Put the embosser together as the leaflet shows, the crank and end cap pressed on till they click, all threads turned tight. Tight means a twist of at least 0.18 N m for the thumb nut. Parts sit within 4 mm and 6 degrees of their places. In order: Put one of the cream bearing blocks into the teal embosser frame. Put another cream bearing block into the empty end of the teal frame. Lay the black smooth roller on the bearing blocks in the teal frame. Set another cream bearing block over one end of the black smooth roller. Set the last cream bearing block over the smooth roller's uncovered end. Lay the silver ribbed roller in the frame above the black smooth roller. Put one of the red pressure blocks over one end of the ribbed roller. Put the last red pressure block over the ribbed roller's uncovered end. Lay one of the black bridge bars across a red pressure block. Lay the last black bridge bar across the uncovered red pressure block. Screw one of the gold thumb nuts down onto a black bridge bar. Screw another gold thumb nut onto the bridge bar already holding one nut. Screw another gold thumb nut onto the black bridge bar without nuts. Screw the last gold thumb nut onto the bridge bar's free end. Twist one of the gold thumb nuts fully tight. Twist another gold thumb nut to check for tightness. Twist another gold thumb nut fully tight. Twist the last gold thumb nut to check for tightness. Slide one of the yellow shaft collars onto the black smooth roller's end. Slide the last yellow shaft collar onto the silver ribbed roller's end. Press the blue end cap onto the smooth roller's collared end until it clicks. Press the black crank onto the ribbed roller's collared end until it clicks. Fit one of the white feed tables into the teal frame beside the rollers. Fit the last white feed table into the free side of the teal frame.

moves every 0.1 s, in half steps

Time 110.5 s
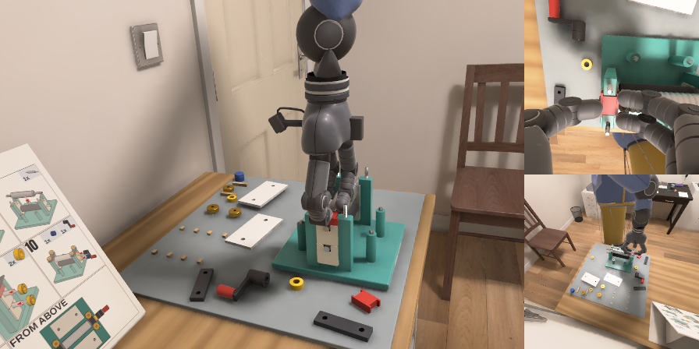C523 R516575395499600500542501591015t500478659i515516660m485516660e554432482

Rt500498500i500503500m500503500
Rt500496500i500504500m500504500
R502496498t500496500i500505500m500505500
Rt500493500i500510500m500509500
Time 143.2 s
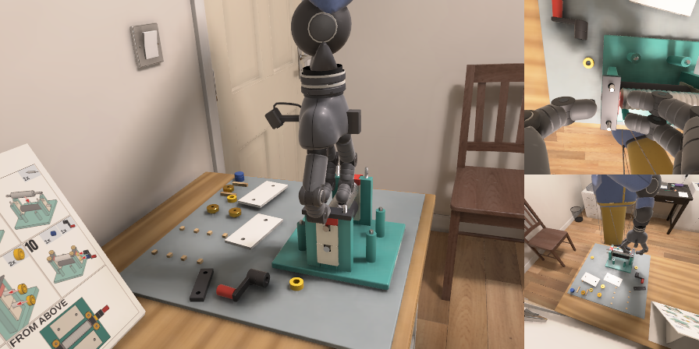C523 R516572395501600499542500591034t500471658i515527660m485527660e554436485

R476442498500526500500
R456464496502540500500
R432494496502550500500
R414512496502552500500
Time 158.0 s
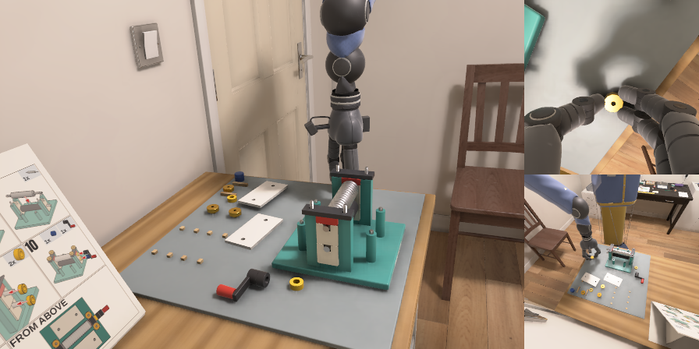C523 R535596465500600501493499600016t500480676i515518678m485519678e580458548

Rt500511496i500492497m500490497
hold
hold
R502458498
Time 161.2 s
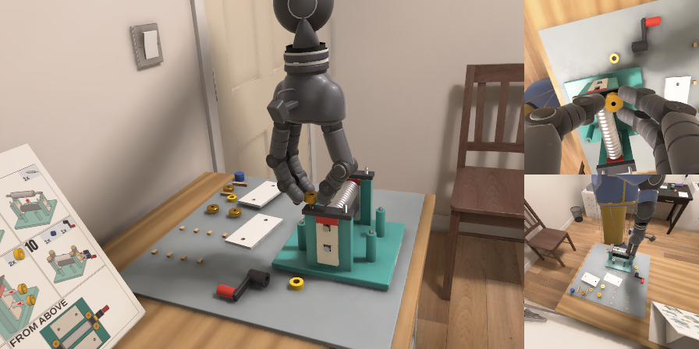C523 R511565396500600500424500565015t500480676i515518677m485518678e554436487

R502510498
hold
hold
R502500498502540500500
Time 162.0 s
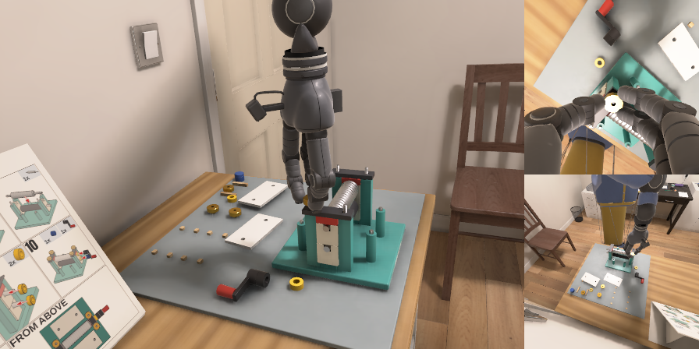C523 R510567396500600500490500599015t500480676i515517677m485518678e552443489

R502500498500602500500
R502500500502600500500
R502500500502600500500
R502500498500600500500e494532508
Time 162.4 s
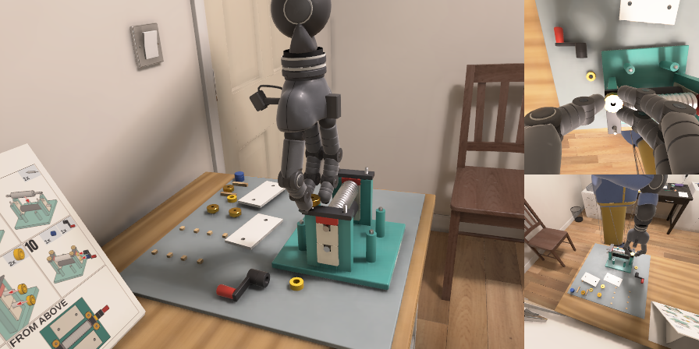C523 R510567397500600500561500579015t500480676i515517677m485518678e551450492

R502500500500600500500
R502500500500600500500
R504500500502598500500
R504500500502596500500e496524506
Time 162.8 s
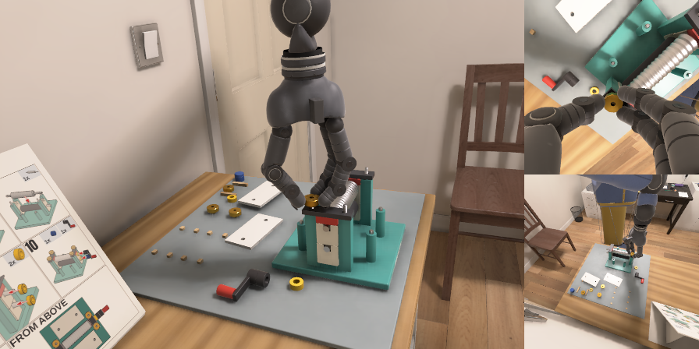C523 R510567397500600500598500518015t500480676i515517677m485518678e550456494

R504500498500592500500
R504500498500590500500
R504500498502588500500e500500500
R504500498502588500500e502484496
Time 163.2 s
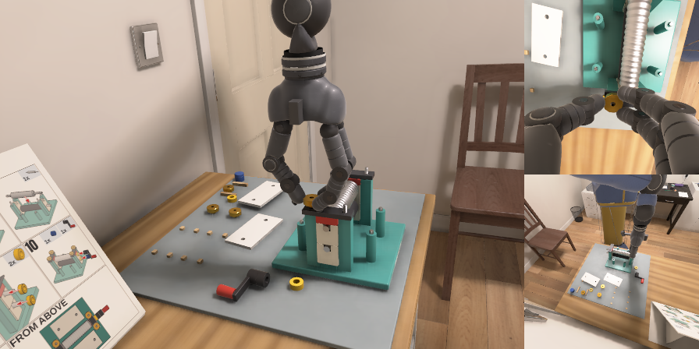C523 R510567397500600500588500452015t500480676i515517677m485518678e550459495

R504500498500588500500
R504500498500588500500
R504500498500588498500e498504496
R504500498500588498500e502484496
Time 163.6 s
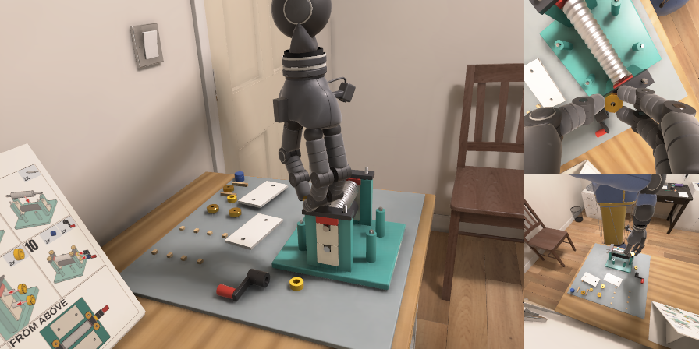C523 R510567397501600500539499408015t500480676i515517677m485518678e550459495

R504500498502590500500
R504500498502592500500
R504500496500592500500e500500500
R504500496500590500500e502484496
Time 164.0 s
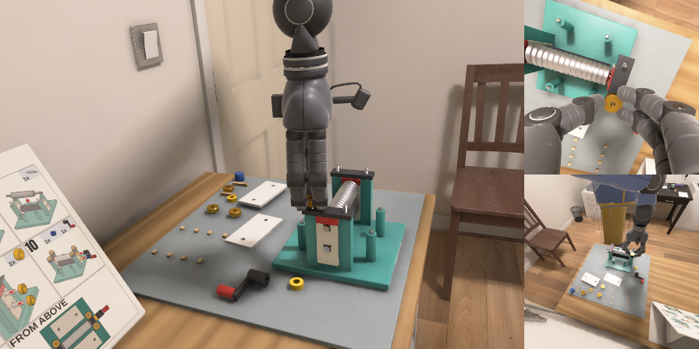C523 R511567397501600500480500402015t500480676i515516677m485518678e550459495

R504498496500590500500
R504500496500592500500e496522502
R504500496500592500500e498510500
R502500496502590500500e500490494
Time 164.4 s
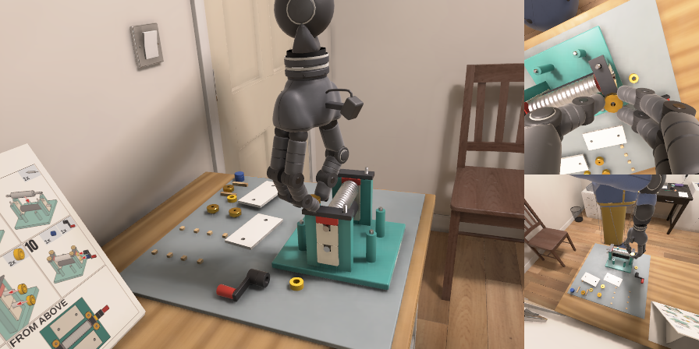C523 R511567397500600500418500443015t500480676i515517677m485518678e550459495

R502500496502588500500e500494496
R502500496500566500500
R502500498500530500500
hold
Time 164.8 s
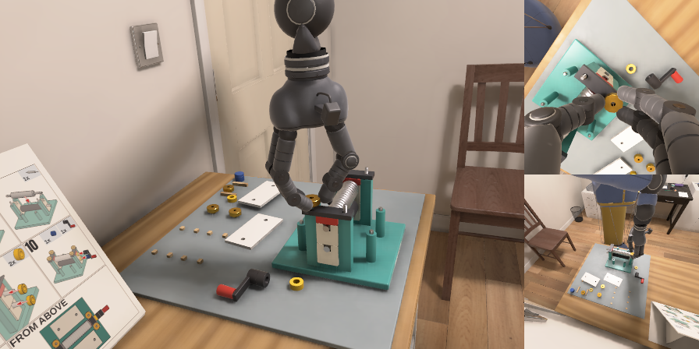C523 R511567397500600500402500478015t500480676i515517677m485518678e550459495

hold
R502498498500500500500
hold
R502498498
Ri500495499
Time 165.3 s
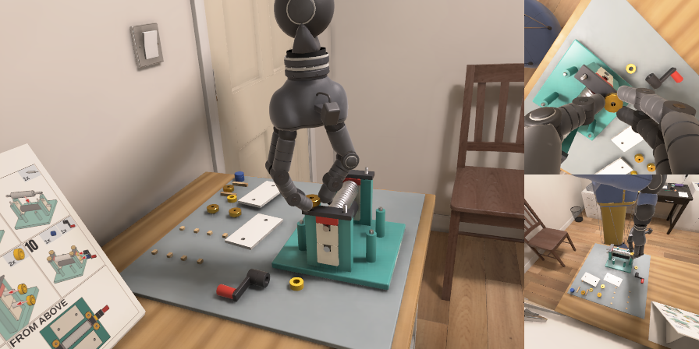C523 R511567397500600500402500479015t500480676i515517677m485518678e550459495

R502498498500500500500
hold
hold
hold
R502498498500498500500t500510496i500495498e500494496
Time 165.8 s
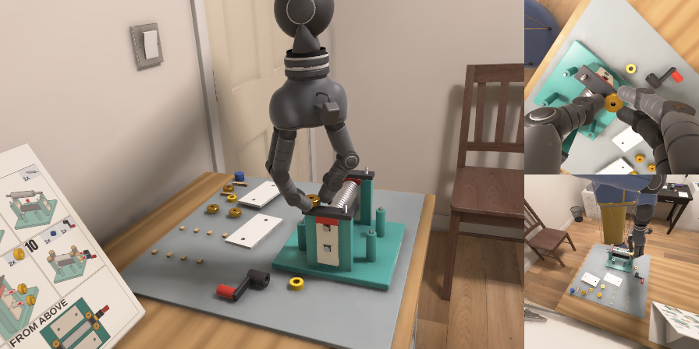C523 R511567397500600500402500480015t500480676i515517678m485518678e550459495

R502500498500496500500t500505498i500498499m500496498e502484494
Rt500499500i500501500m500501500e502482492
R502500498500490500500t500498500i500502500m500502500e502482494
R502498498500456500500t500497500i500503500m500503500e504476496
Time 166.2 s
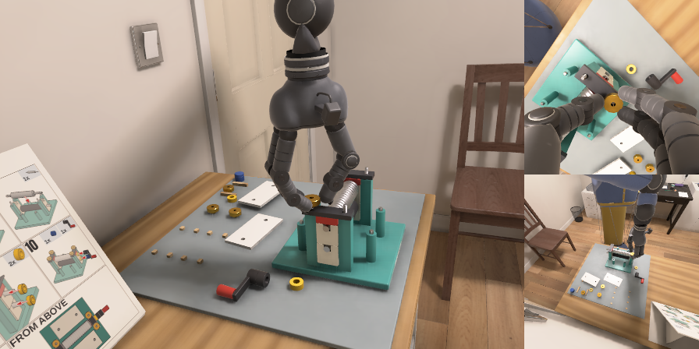C523 R511567397501600500403501477017t500479676i515518677m485519678e550454494

R502498498500420500500i500503500
R502498500500404500500m500502500
R502496500500400500500e506472494
R500496498498400500500i500502500m500501500
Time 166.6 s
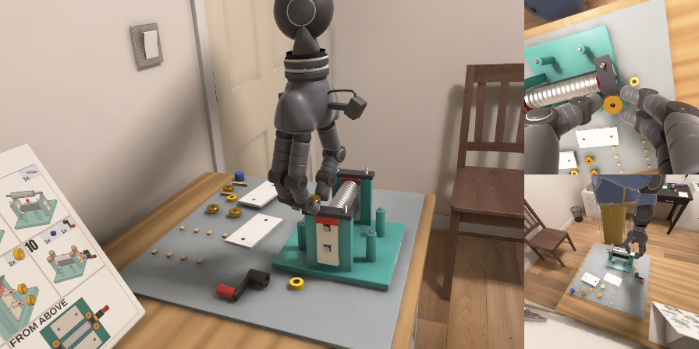C523 R511568397501600500431501427022t500476676i515521678m485522678e551448492

R500496498498400500500m500501500e506472490
R500496498500400500500
R502496498500400500500
R500498498500404500500
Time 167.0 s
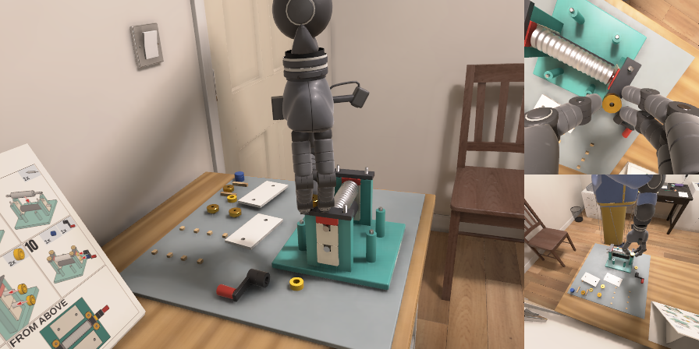C523 R511567397501600500509500400024t500476676i515522678m485523678e553442489

R500498498500410500500
R500498498498412500500
R502496498498408502500
R502496498500404502500
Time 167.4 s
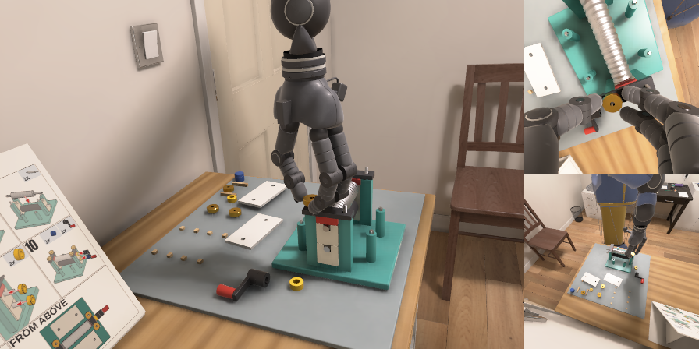C523 R510567397501600500570499429024t500476676i515523678m485523678e554437487

R502496496500400500500e506472478
R502498496500400500500
R502498498500402500500e508470480
R502496498498402500500
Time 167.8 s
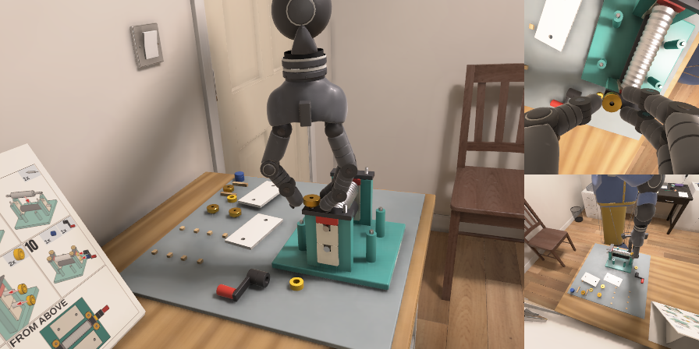C523 R510567397501600500600499496024t500476676i515523678m485523678e556430483

R504496496498400500500e510468476
R502496498500400502500
R502496496500400500500
R504498496498400500500e510470472
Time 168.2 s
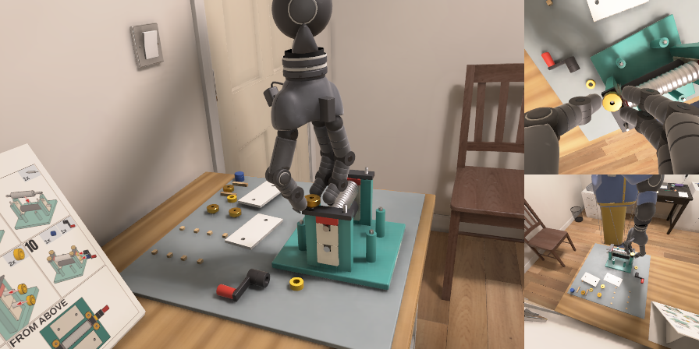C523 R510567397501600501576499565024t500476676i515523678m485523678e558422477

R502498498498400500500
R502496500500398500500
R504498498500396500500
R502496498498396502500e516468466
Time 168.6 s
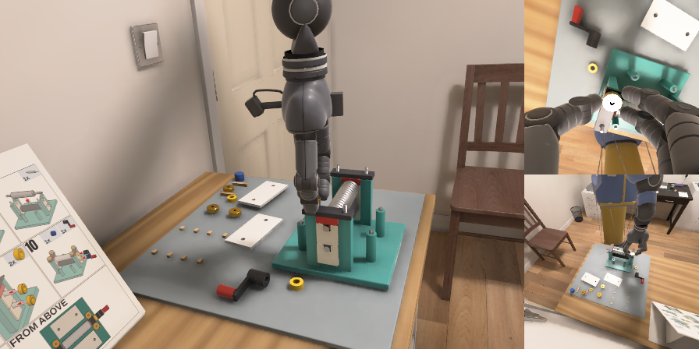C523 R510567397501600501509499600024t500476676i515523678m485523678e561415470

R504496498498396500500
R504496498498396500500
R504498498500396500500
R502496500500398500500e516472456
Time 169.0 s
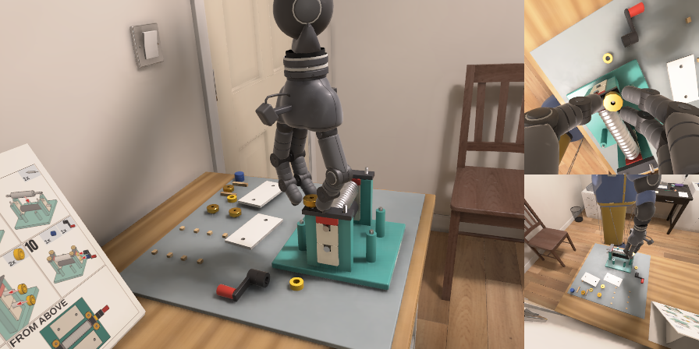C523 R511567397501600500436500577024t500476676i515523678m485523678e565407462

R502496500500428500500
R502496500498470500500
R502500498498494500500
hold
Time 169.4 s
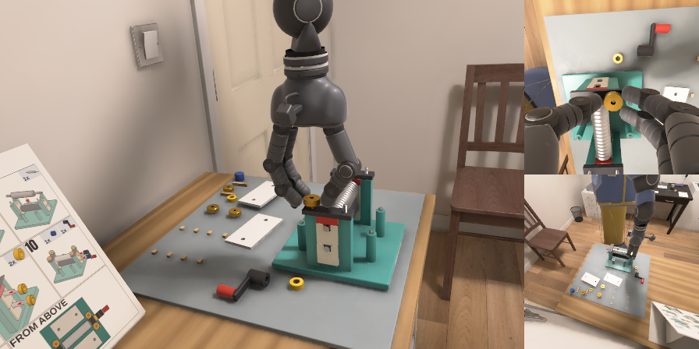C523 R511567397501600500414501552024t500476676i515523678m485523678e567404458

R502498498
hold
Rt500504500i500496500m500496500
Re494510504
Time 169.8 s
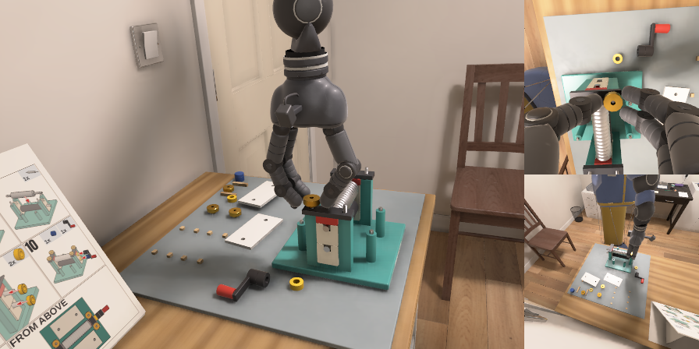C523 R511567397501600500415501552023t500477676i515522678m485522678e567404458

Rt500504500m500496500e490514510
Rt500499500i500496500m500495500
R502498498502514500500i500501500
R502498498502554500500t500504499i500499500m500499500
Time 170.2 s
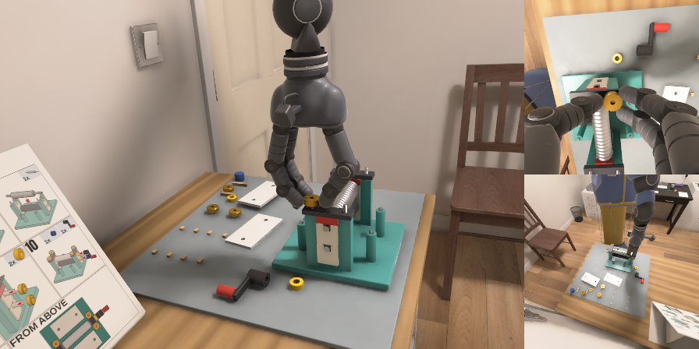C523 R511567397501600500417500555019t500477677i515519678m485517678e566405460

R502498496502590500500t500509497i500496498m500497498
R502498498500604500500t500513496i500492498m500493497
R500498498500606500500i500492497
R500498500502604500500i500492497m500492497e480540532
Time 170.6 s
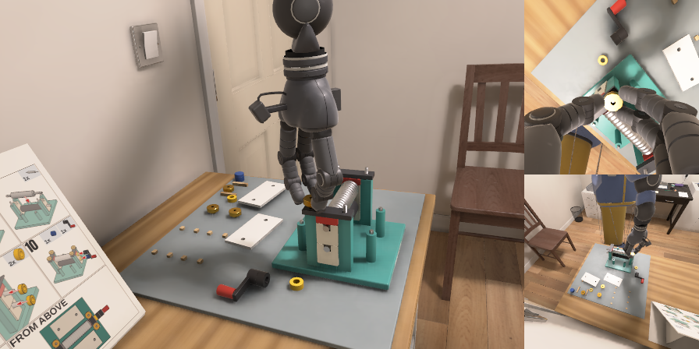C523 R510567396501600500475501597016t500480676i515518678m485517678e562413469

R500498500502602500500
R502498498502600500500t500512496i500493498
R502496500502600500500m500493498e484538526
R502498500502600500500
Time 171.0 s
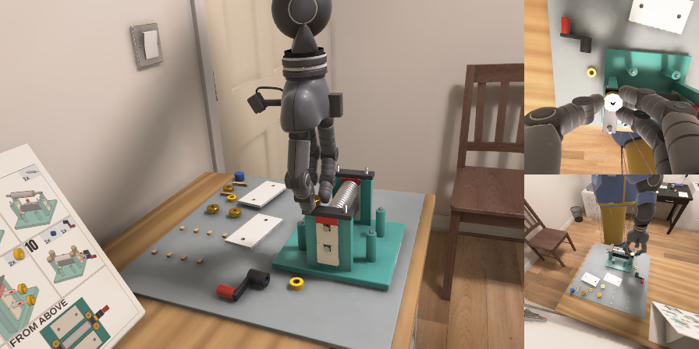C523 R510567396501600500540500592016t500479676i515518677m485517678e559421476

R502498500502600500500
R502498500502600500500e484540524
R502498500502600500500
R504498500502602500500e486538520
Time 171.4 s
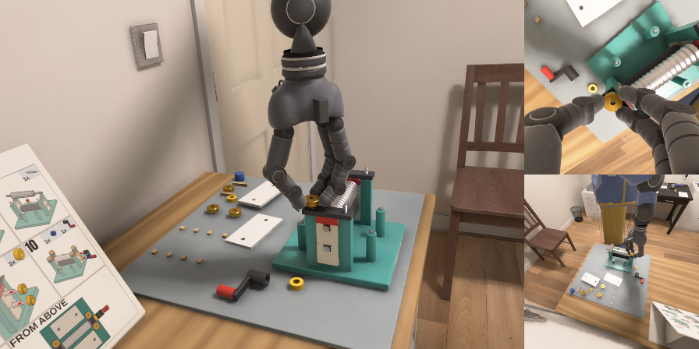C523 R510567397501600500595500530016t500479677i515518678m485517678e556429482

R504498500500602500500
R504498500500600498500e488540518
R504496500502600498500
R506498498502600500500
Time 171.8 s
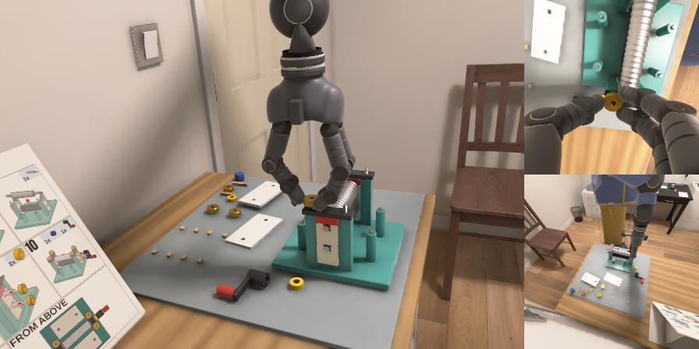C523 R510567397501600499594499465015t500480677i515518678m485517678e554436487

R506498498502600500500e490536514
R506498498500600500500
R506498498500598500500e492534512
R506498498500596498500
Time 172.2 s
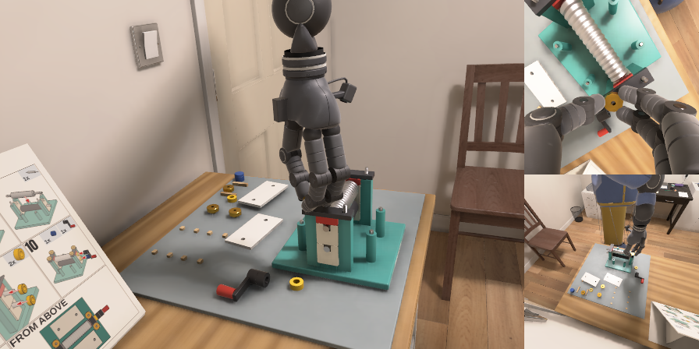C523 R510567398500600499536499407015t500480677i515518678m485517678e553443491

R504498496502594498500
R504498496502596500500e492530504
R504498496502596500500
R504498494500596500500
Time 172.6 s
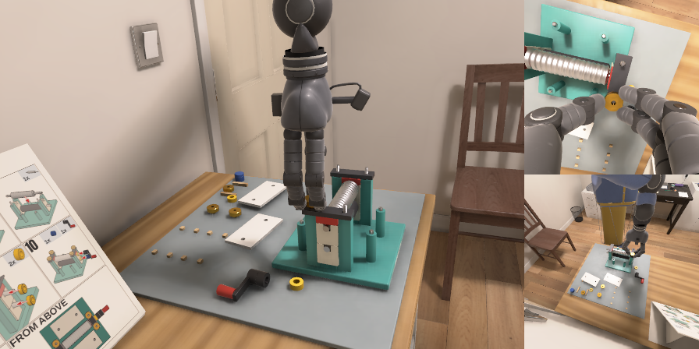C523 R510567398500600500473500404015t500480676i515519678m485518678e551449493

R504498496500596500500e494532506
R504496496500596500500
R502498494500594500500e494528500
R502498494500594500500
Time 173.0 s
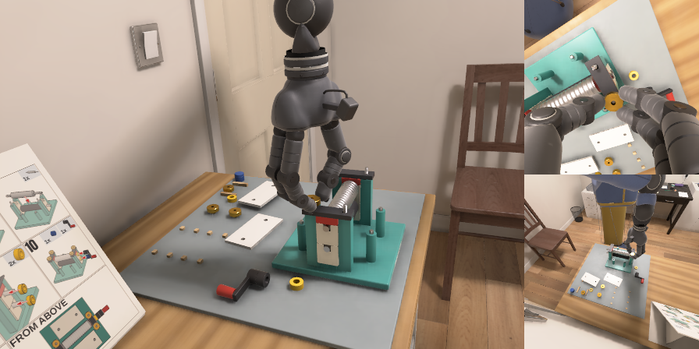C523 R511567397500600500416500445015t500480677i515518678m485517678e550456495

R502496496502574500500
R502498496500536500500
R502496496500510500500
hold
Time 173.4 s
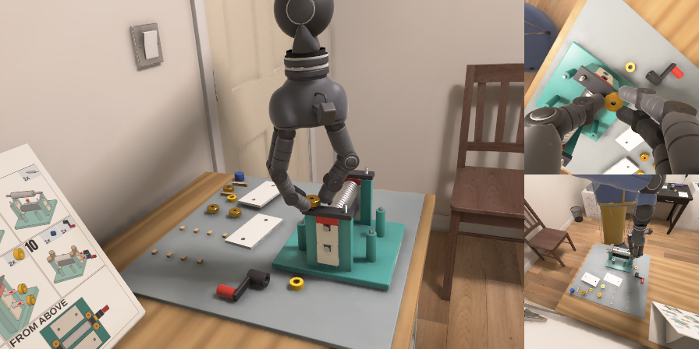C523 R511567397500600500401500485015t500480677i515518678m485517678e550459495

Rt500509496i500494497m500494497
Rt500505498i500497499m500497499e500492494
Rt500501500i500500501m500500501e502482494
R502496496500498500500t500499500i500502500m500501500e502480492
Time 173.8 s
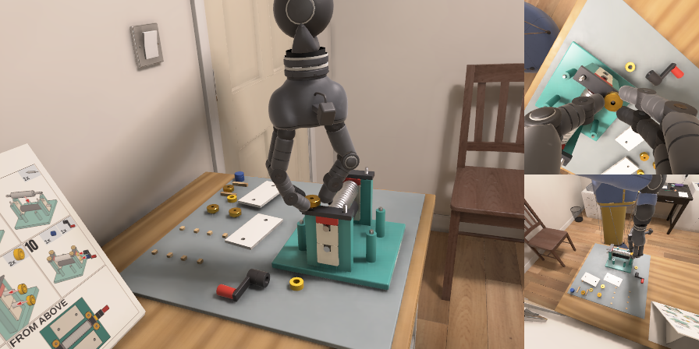C523 R511567397501600500401501485017t500479677i515519678m485518678e550456494

Rt500498500i500503500m500503500e502482492
R500498498500476500500t500497499i500503499m500503499e504478496
R502498500500438500500t500498500i500502500
R502498500500414500500t500498500e504478496
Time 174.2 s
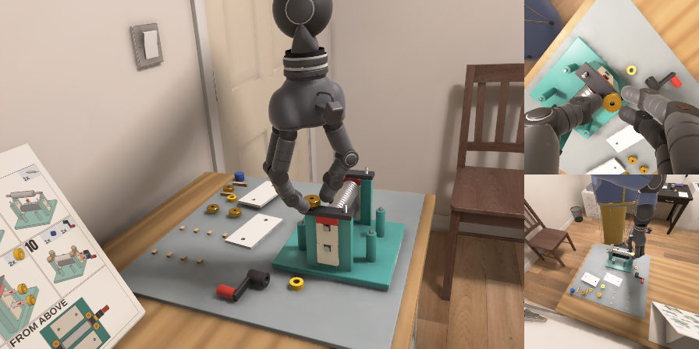C523 R511567397501600500407501464023t500476677i515522678m485521678e551451493

R502498500498406502500t500499500m500502500
R502498500498404502500i500501500e506476494
R502498500500404500500t500501500
R500496498500406500500e504474486
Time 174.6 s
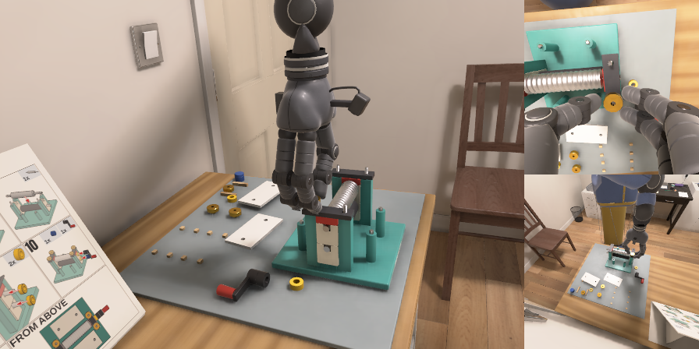C523 R511567397500600500446500416025t500475677i515522678m485523678e552445491

R500496496500408500500
R500496498500412500500
R502498498500412500500
R502498498498408500500
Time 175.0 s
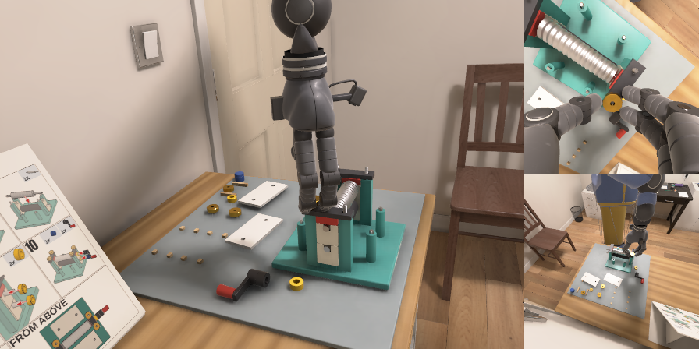C523 R510567397501600500520500402024t500476677i515523678m485523678e553440489

R500498498498402500500
R500498498500400502500
R502498496500400502500
R504496496500400500500e508470478
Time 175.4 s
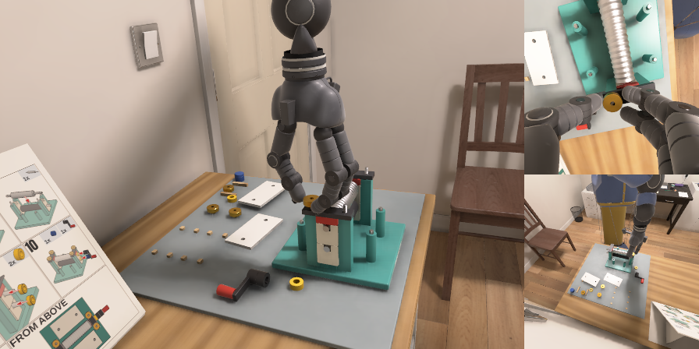C523 R510567397501600500581499441025t500476677i515523678m485523678e554434486

R502496498500400500500
R502496498498400500500e510468476
R502498498498400500500
R502498498500400502500
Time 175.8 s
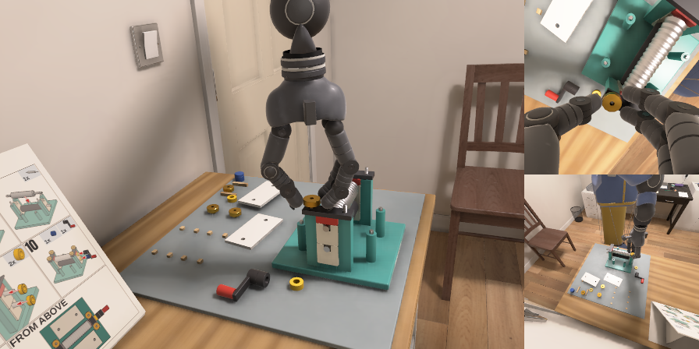C523 R510567397501600500599499513025t500476677i515523678m485523678e557426480

R504498496500400502500e510468472
R504496496498398500500
R502496498498398500500e512468468
R502498498500400500500
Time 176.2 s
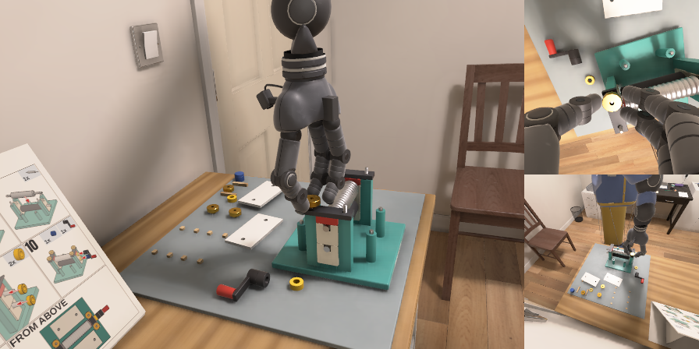C523 R510567397501600500562499578025t500476677i515523678m485523678e560418474

R504498496500400500500
R502496498498398500500
R504498498498398500500e514470464
R504498498498396502500
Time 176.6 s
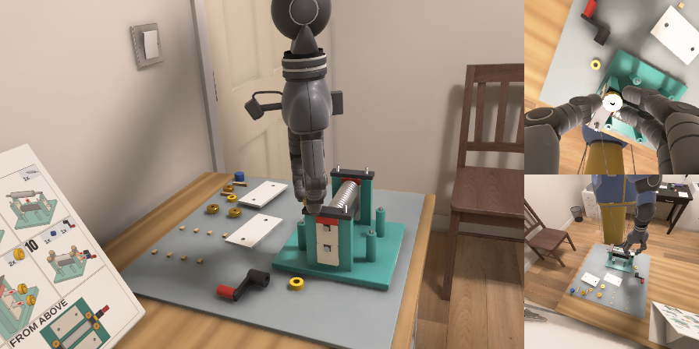C523 R510567397501600500491500600025t500476677i515523678m485523678e563411466

R504496498498394502500
R502496500500394500500e516474456
R502498500500396500500
R502498498500428500500
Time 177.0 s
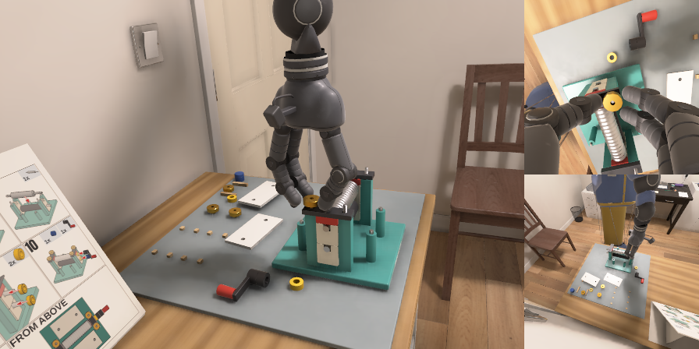C523 R510567397501600500422500563025t500476677i515523678m485523678e567404457

R502498500500470500500
hold
hold
Rt500502500i500499500m500499500
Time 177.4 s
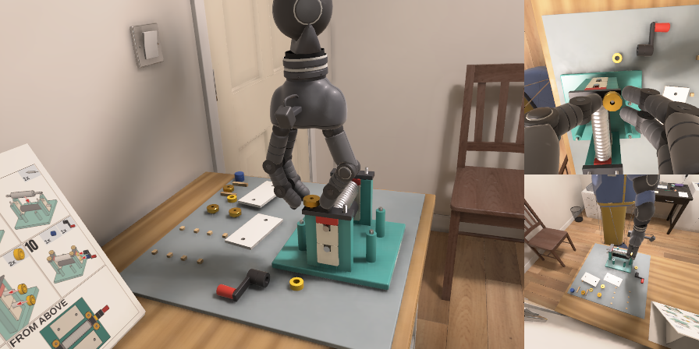C523 R510567397501600500415500552025t500476677i515523678m485523678e568403455

Rt500505500i500496500m500495500e490514514
Rt500505500e486520522
R502498496500508500500t500500499i500496500m500495500e482526532
R502500496500544500500t500499499i500495500m500495500e464560572
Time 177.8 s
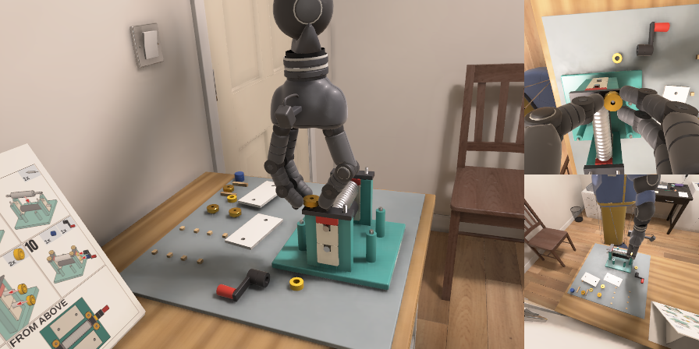C523 R511567397501600500416500554019t500478677i515520678m485519678e566406460

R502498496500580500500t500502499i500501500m500500499e448600608
R500500500500598500500t500506499i500498499m500497499e456596588
R502498500502602500500t500511497i500495498m500493497
R502496494502602500500t500514495i500492497m500491497
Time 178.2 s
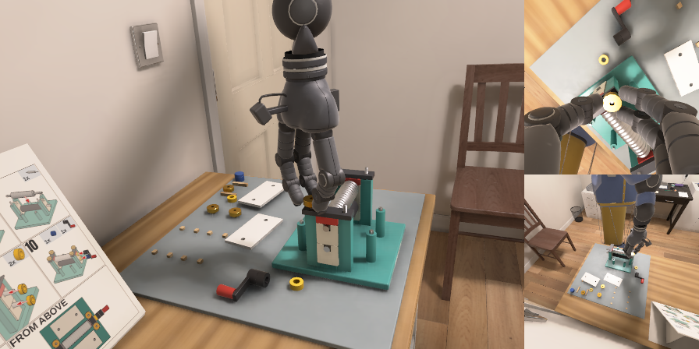C523 R510567397501600499459501591018t500478677i515518678m485518678e558422477

R500498496502602500500
R500498498502602500500i500492497
R500498500502600500500
R500498500502600500500e488536516
